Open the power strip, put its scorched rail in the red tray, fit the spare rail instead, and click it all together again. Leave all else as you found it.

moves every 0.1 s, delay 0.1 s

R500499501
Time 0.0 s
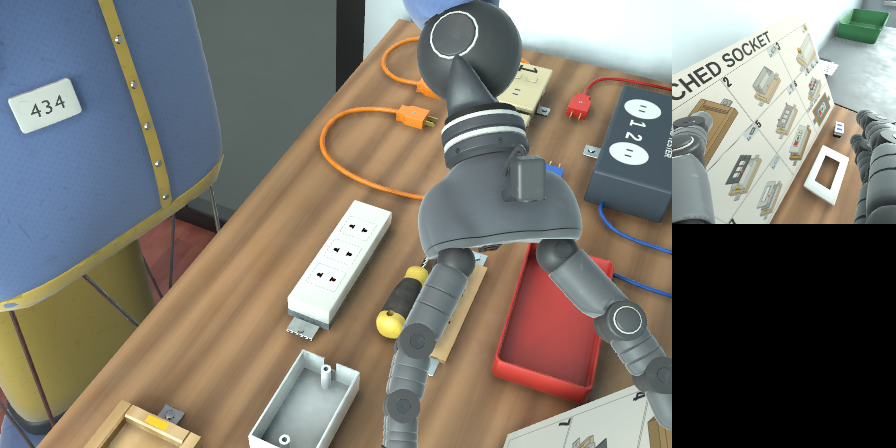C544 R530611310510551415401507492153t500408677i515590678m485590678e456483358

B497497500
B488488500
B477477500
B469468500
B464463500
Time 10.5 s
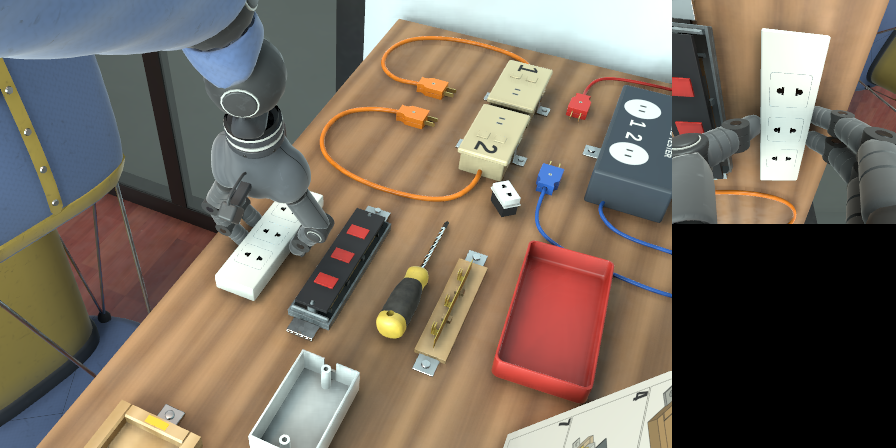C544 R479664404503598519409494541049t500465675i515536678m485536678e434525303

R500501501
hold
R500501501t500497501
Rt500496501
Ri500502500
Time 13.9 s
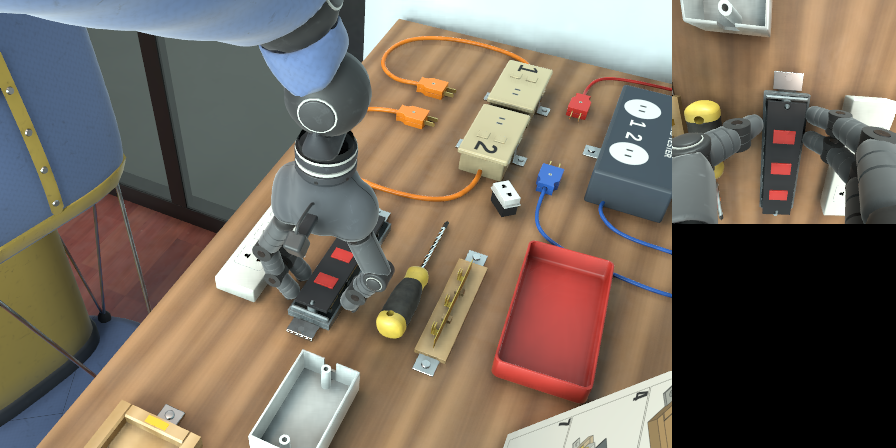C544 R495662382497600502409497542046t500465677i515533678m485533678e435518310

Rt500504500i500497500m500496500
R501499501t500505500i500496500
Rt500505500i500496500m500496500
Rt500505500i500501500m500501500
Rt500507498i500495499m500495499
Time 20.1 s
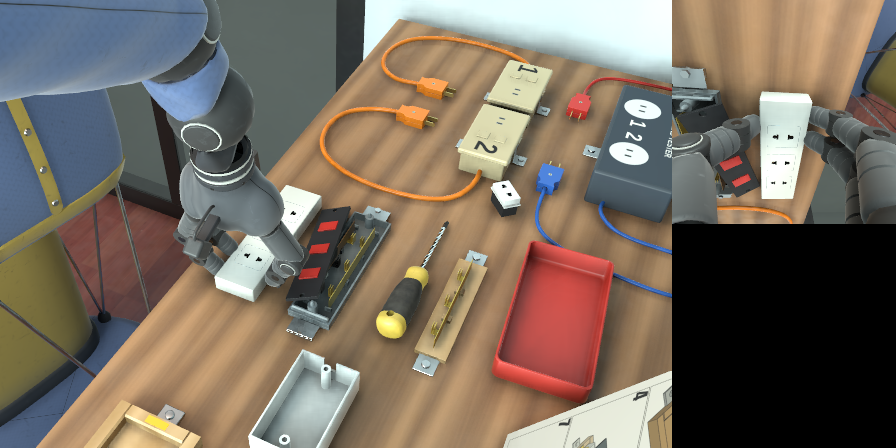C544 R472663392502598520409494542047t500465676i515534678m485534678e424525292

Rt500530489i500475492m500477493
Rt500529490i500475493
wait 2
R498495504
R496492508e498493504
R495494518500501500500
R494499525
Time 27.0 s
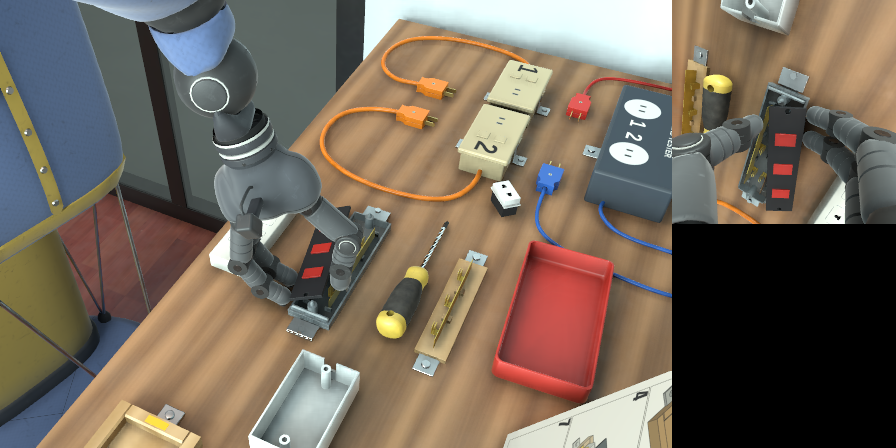C544 R491661384531594488407532517046t500465677i515534678m485533678e433509318

Rt500505500
Rt500505500i500496500m500495500
Rt500505500i500496500m500495500
R499499502t500500499i500496500m500501500
Rt500504498i500497499m500497499
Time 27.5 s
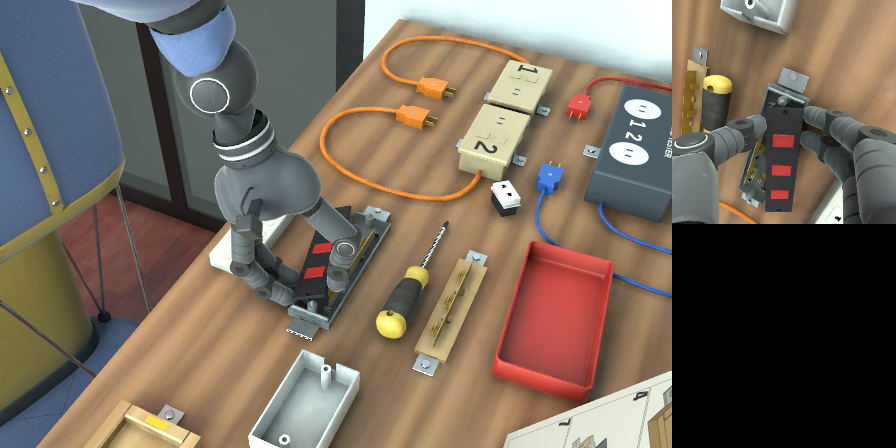C544 R491661384531594488407533517038t500470677i515530678m485529678e433509319

Rt500514496i500491498m500490497
R500497501t500523492i500485495m500483495
R500494501t500524491i500482494m500481494
R500492501m500480494
R500491501
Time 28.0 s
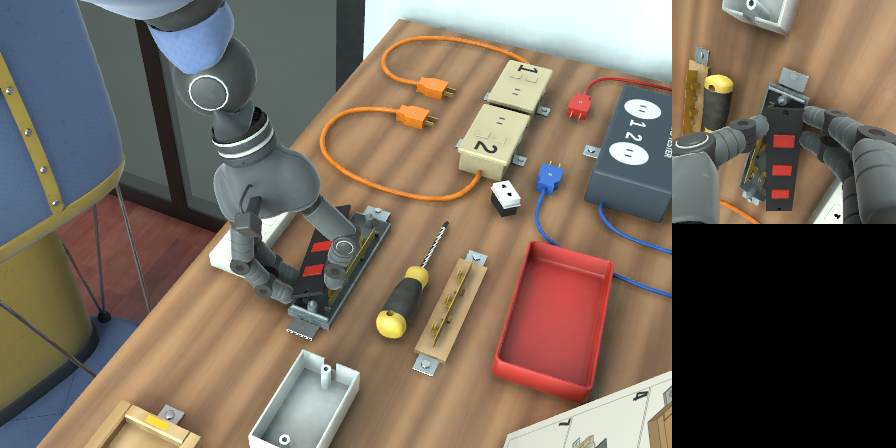C544 R491660384531594488407533517034t500472676i515528678m485529678e432508318

R500490501
R500490501t500523492
R500493501
hold
hold
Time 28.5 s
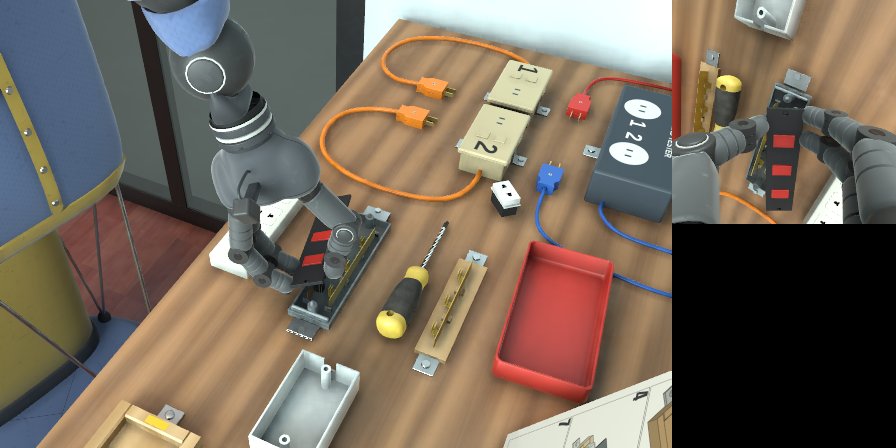C544 R491656384531594488407533517034t500472676i515528678m485529678e430506318

hold
R498494502500501501500
R493490502501502503500
R483492502504505506500
R472496501507508510500e486502480
R466498501508509512500
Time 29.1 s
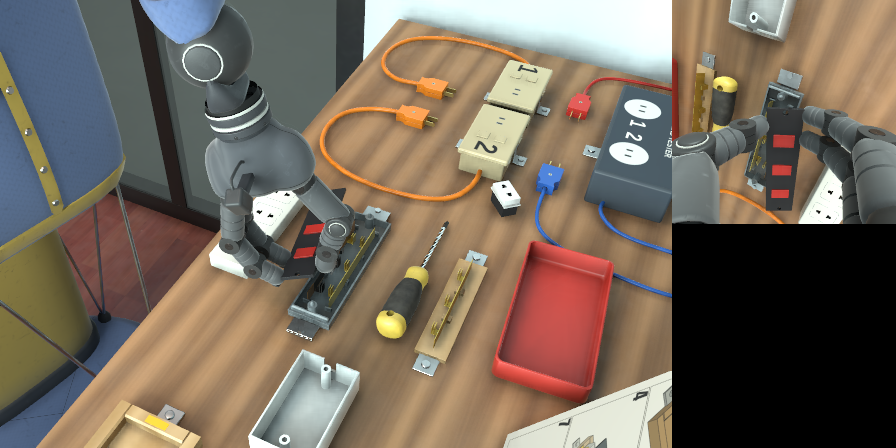C544 R487654385526596490406528521034t500472676i515528678m485529678e427505316

R464499501509509513500
R464500502509510513500
R465501502509510513500
R473510502507507511500e495517477
R483519501504505507500
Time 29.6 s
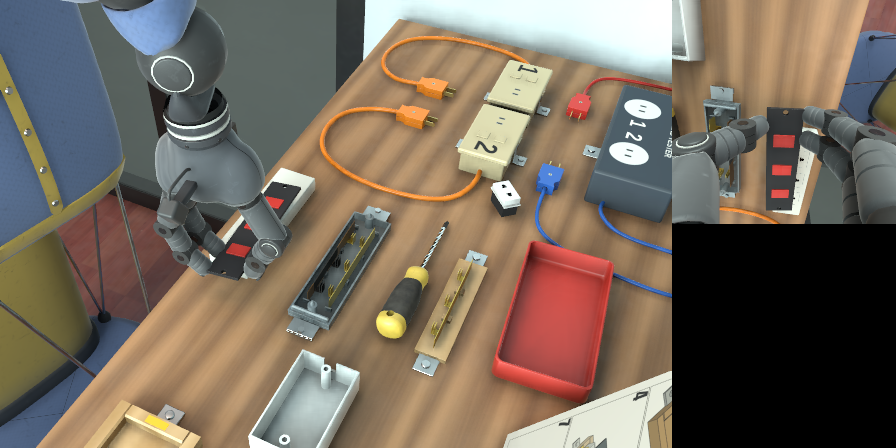C544 R466654385502600505409500542034t500472676i515528678m485529678e419511300

R493518501502502504500
R498513501
R499506501
hold
hold
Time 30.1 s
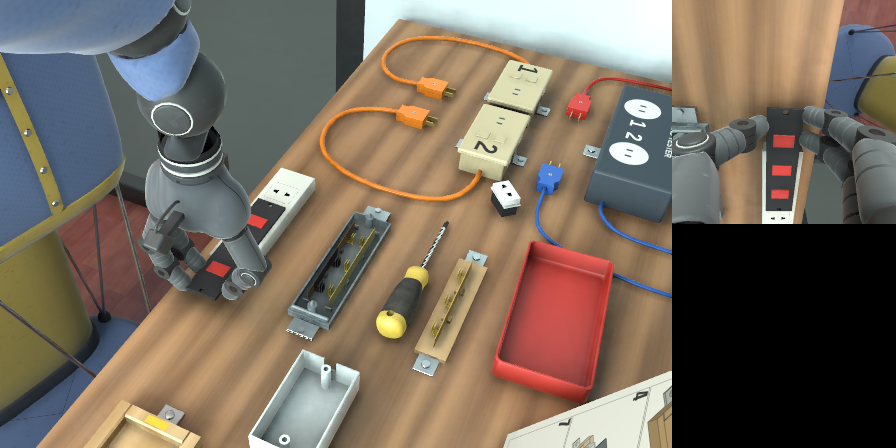C544 R462662385497600507410494544034t500472676i515528678m485528678e422516297

hold
Rt500517494i500486496m500485496
Rt500506499i500495499m500495499
Rt500499500i500501500m500501500
Rt500498500i500502500m500502500
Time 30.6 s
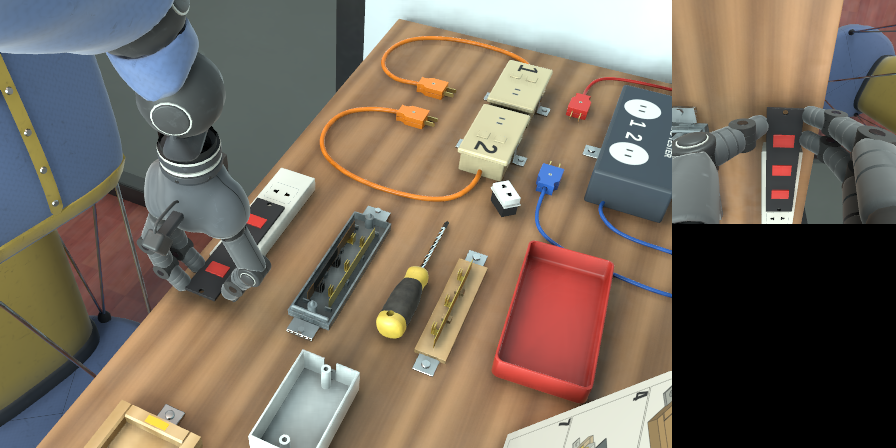C544 R462661385497600507410494544036t500471676i515529678m485529678e422516297

Rt500497500i500503500m500503500
Rt500497500i500503500m500503500
hold
Rt500498500
R500498501t500498500i500501500m500501500
R500492501t500498500
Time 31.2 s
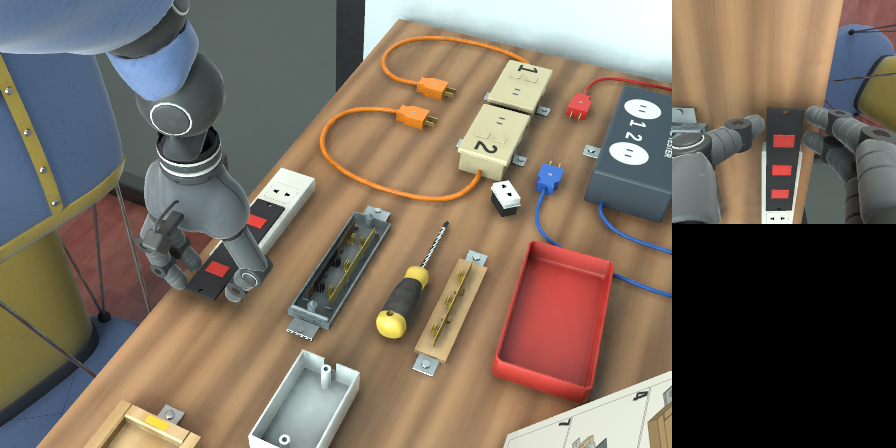C544 R462661385497600507410494544045t500466676i515533678m485533678e422516297

R500486502
R500482502
R500482501e488488501
R500488501e492492501
hold
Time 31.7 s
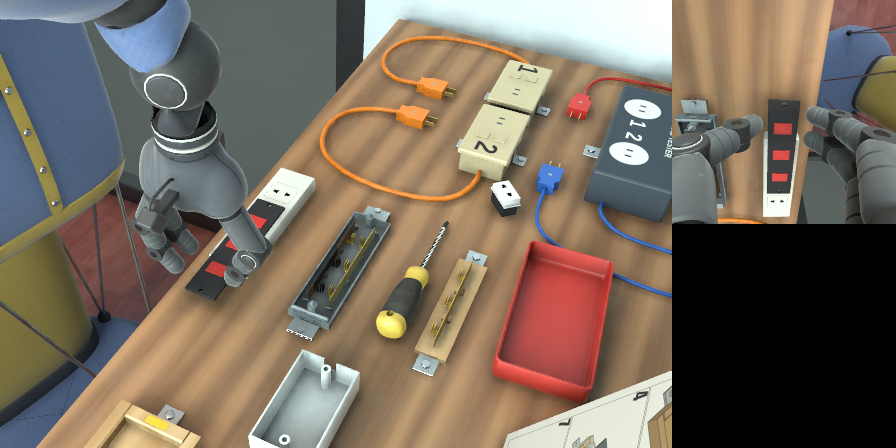C544 R462654385497600507410494544047t500465676i515534678m485534678e417511298

hold
hold
R501499502500497500500t500504500i500496500m500496500
R503499502500492499500t500512500i500488500m500488500
R506499503500483498500t500512500i500488500m500488500
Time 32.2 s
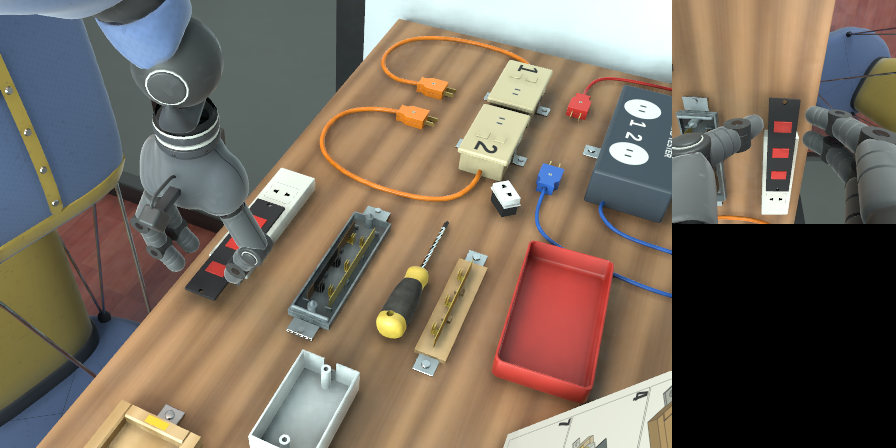C544 R463654385497600507408494539038t500470677i515529678m485529678e417511298

R509499505499475498500t500512500i500488500m500488500
R513500506499466498500t500502500i500499500m500499500e509495514
R516500507500459498500t500507497i500494498m500494498e509494516
R517499507500455497500t500503500i500496500m500496500e509494515
R517500508500453496500e509494516
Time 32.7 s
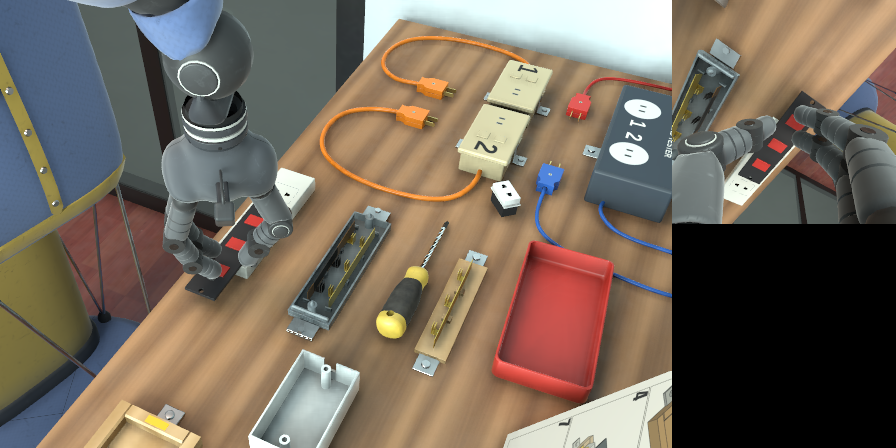C544 R470654388497600505404498472013t500482675i515518677m485518677e422508306

R517500507500453496500t500502502i500497501m500497501e508494516
R517500507500453497500t500504499i500497499m500496499e508494516
R518499508500453497500t500501500i500498500m500498500e508494517
R517500508500452497500t500506497i500495498m500495498e508494518
R518500507500452498500t500500501i500501500m500499500e507493519
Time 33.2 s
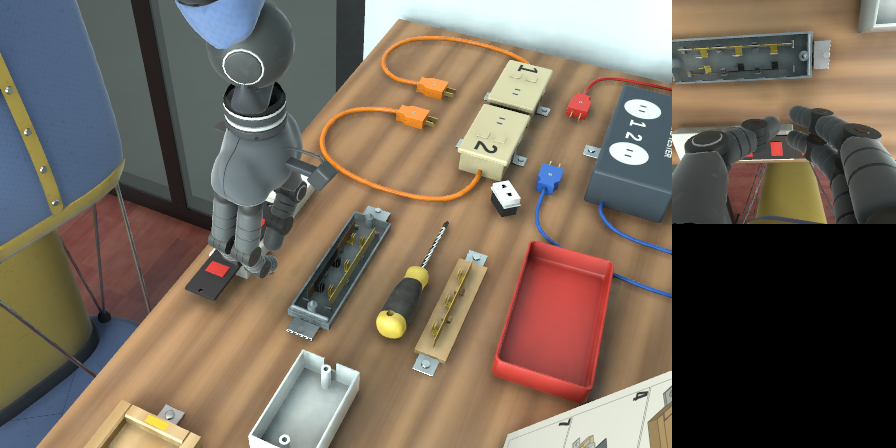C544 R479654391498600504454502411007t500485676i515514678m485514678e426505314

R518500507499453498500t500505498i500496498m500496498e508493521
R518500507499453498500t500509497i500493498m500493498e507493522
R517499508500453498500t500498501i500501501m500502501e506492522
R516499508500454498500
R517500507499455498500
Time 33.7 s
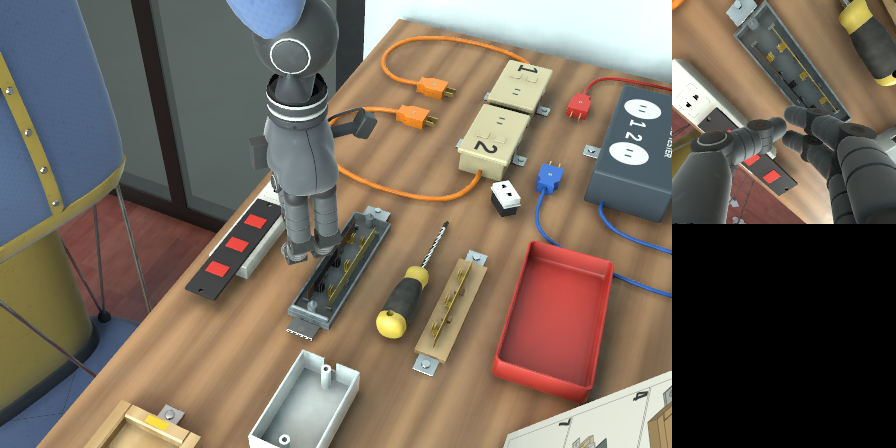C544 R490655395499600502549502413002t500487676i515512677m485512677e430499330

R515500506499459499500
R512499505499467499500e503494518
R508500505500475499500e502495514
R506499503500484499500
R503499501500492499500
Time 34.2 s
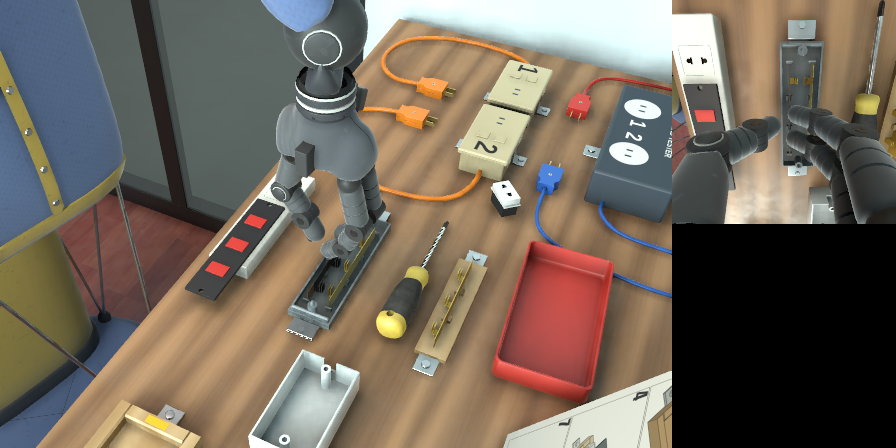C544 R496655397500600500589501454006t500485676i515514678m485514678e432496339

hold
hold
R500499501500500500500
hold
hold
R500503501
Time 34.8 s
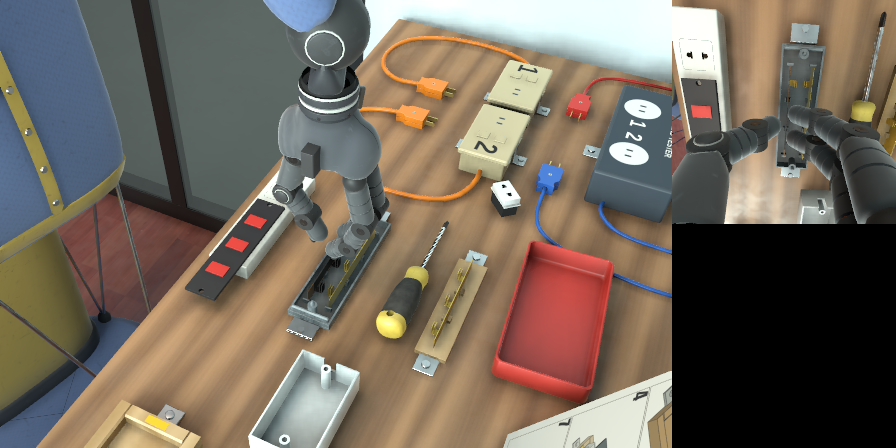C544 R497655397500600501590500456006t500485676i515514678m485514678e432496339

R500508501
R500512501
R500513501
R500511501
R499507501499500500500
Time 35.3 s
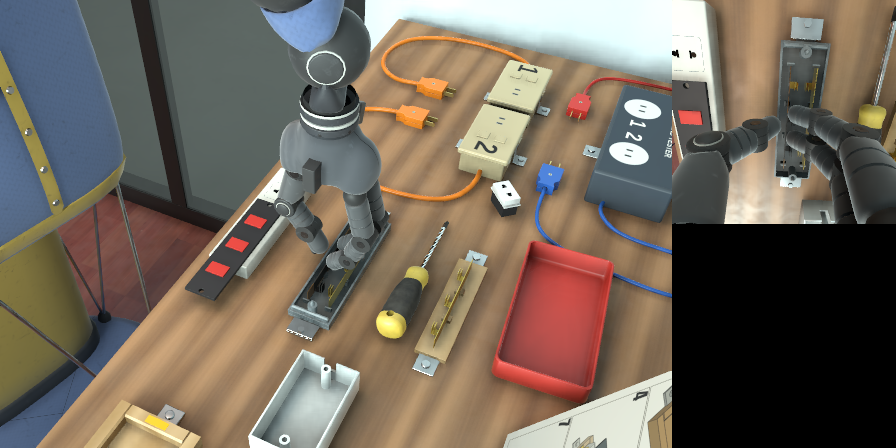C544 R497661397500600501590500456006t500485676i515514678m485514678e435499339

R499503501
hold
hold
R500499500
hold
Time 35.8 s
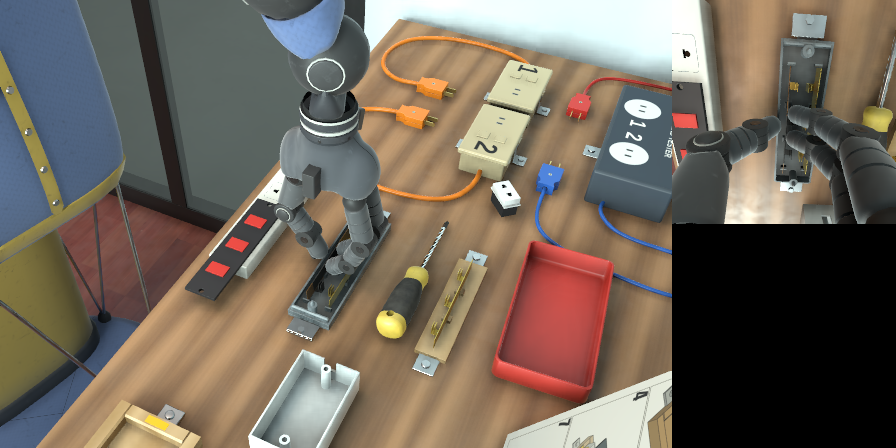C544 R497662397500600500590500456006t500485676i515514678m485514678e437501340

hold
R499499500
hold
hold
R500499501
